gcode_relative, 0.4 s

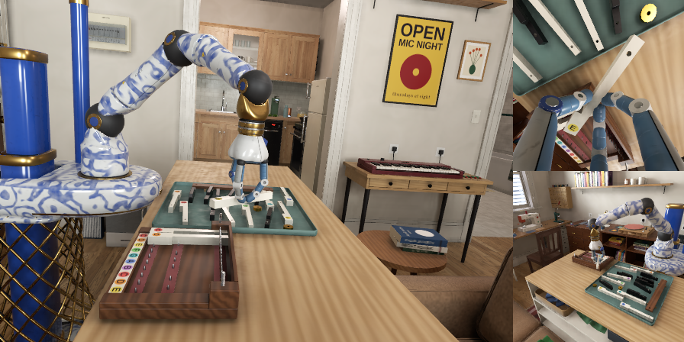R 471 -343 977, -2 4 -100, 52 -85 -4, 11, tips 0 -18 147, 8 7 145, -10 7 145. Base. Camera 383 -1099 1209, 14 97 -22, 99 -13 8

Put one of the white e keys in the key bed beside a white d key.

G91 G1 X-85.3 Y-65.2 Z-2.4 A-0.2 B2.1 C-26.1 S0.0
M100 (index) 1.3 -0.8 0.6
